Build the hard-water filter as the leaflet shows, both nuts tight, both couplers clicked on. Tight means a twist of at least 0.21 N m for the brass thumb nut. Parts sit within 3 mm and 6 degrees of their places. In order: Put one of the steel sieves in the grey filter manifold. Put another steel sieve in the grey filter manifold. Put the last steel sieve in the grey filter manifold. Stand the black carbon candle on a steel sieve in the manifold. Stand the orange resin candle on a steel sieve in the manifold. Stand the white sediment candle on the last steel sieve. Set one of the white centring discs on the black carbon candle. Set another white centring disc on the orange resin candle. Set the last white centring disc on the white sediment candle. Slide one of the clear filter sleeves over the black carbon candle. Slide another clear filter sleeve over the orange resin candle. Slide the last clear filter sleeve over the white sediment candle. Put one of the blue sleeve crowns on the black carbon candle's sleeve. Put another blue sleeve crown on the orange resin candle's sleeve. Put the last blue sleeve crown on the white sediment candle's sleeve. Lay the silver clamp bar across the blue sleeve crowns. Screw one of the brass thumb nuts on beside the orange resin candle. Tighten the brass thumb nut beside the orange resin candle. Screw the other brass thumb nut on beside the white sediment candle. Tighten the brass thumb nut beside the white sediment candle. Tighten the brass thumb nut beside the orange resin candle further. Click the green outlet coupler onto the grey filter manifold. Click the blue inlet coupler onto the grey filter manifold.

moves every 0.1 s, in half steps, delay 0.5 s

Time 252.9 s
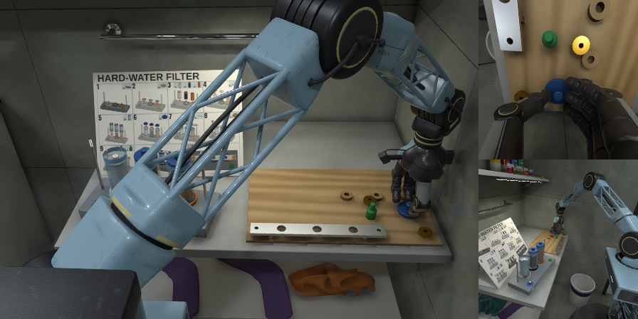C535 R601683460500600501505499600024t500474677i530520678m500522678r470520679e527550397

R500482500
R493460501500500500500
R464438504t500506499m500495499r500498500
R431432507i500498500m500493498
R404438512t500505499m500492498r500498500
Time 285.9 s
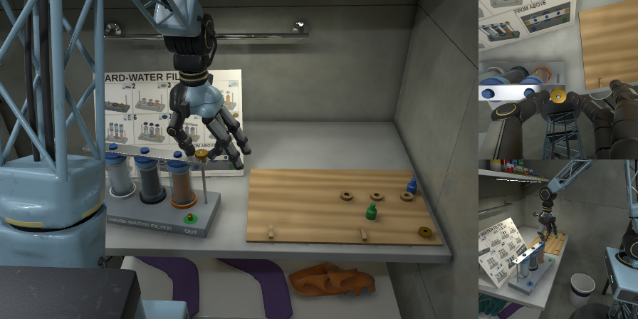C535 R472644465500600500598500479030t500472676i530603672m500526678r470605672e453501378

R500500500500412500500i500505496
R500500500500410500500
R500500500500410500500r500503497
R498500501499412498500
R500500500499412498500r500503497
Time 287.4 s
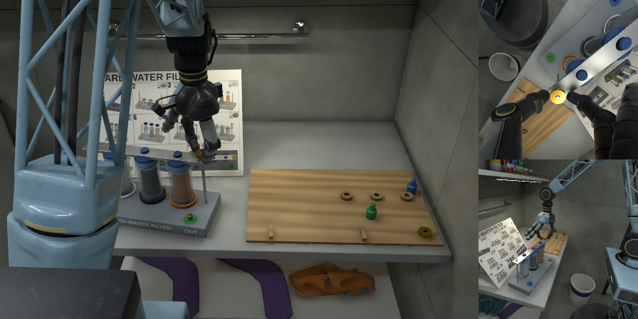C535 R472644465500600500438500579031t500472676i530621660m500526678r470623659e466502375

R502500499498408501500
R500500500500406500500e536508496
R500500500500406500500i500503497
R502500499500406500500
R500500500500406500500i500503497
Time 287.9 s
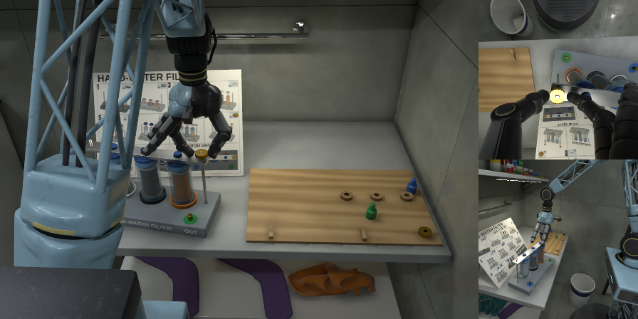C535 R472644465500600500400500505032t500471676i530620661m500526678r470625657e472503374

R500500500500404500500i500506494
R500500497500414500500
R502500499500430500500
R500500500500448500500
R498500501500462500500
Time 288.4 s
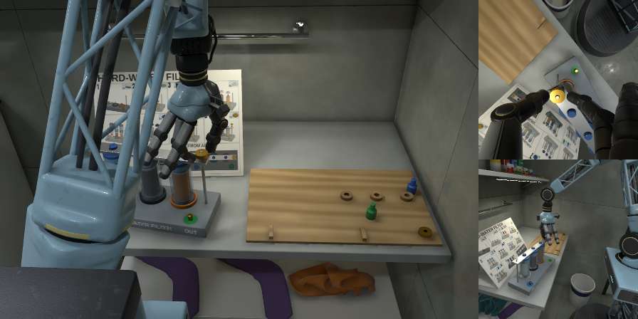C535 R472644464500600500431500428032t500471676i530618663m500526678r470625657e480504373

R500500500500478500500
R500500500
R500500500500498500500
hold
Rm500499500
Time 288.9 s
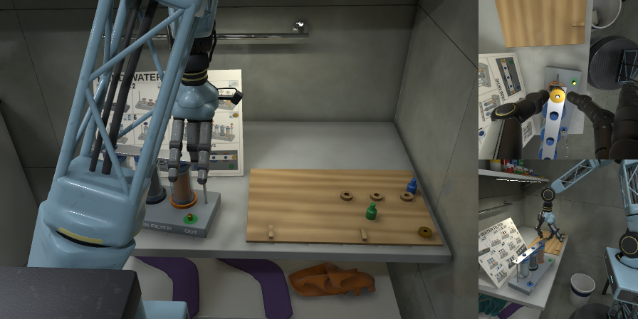C535 R472644464500600500489500401032t500471676i530619662m500526678r470625657e488507372

R502500499500502500500t500503500m500496500
R502500499500504500500t500505500m500495500
R500500500500506500500m500495500
R500500500500508500500t500501500m500498499
R499500498500518500500t500505498i500504497m500490496r500496504
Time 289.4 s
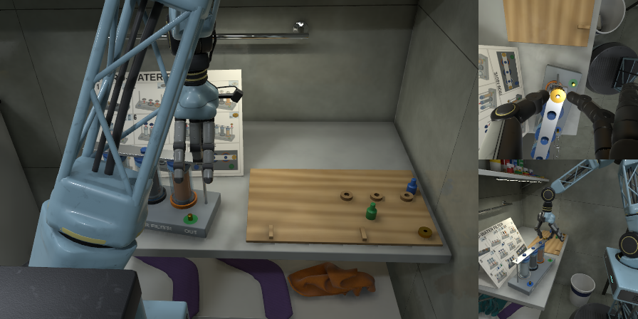C535 R472644464500600500496500400032t500471676i530619662m500526678r470625657e490507372

R499500498500534500500t500510496i500499500m500483493r500493506
R497500500500556500500t500513495i500495504m500481492r500493506
R498500501500578500500t500514495i500492506m500481493r500492506
R498498501500592500500i500492506r500492506
R500498500500596500500i500492505r500492506
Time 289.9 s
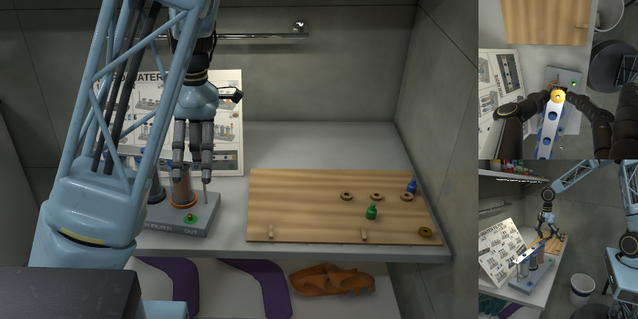C535 R472644464500600500491500400026t500473676i530619662m500523678r470625657e489507372

R500498500500594500500i500492505r500492505
R498498501500594500500i500492505r500492505
R498498501500596500500i500492505r500492505
R500498500500596500500r500492505
R500498500500594500500
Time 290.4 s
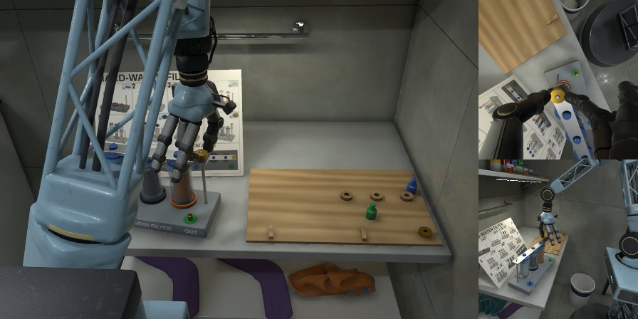C535 R472644464500600500434500425023t500474675i530612667m500521677r470613666e482505373

R500498500500594500500
R500500500500594500500
R500500500500592500500
R500498500500590500500
R500498500500590500500
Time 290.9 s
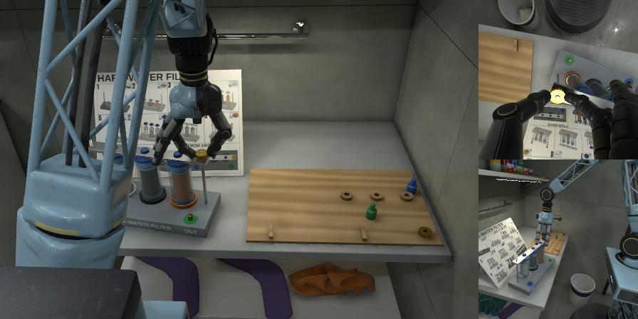C535 R472644465500600500400500502023t500474675i530601674m500521677r470601674e473503374

R500498500500590500500e486498501
R500500500500590500500
R500500500500590500500
R500498500499590498500
R500498500500590500500
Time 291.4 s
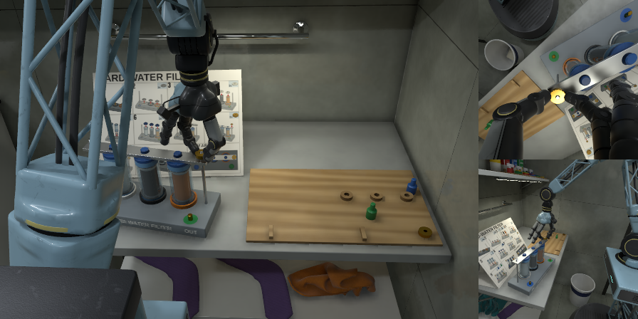C535 R472644465499600500435500576023t500475675i530600675m500521677r470599675e467502375

R500500500500590500500
R500498500500590500500
R500498500500590500500
R499498498500590500500
R499498498500592500500
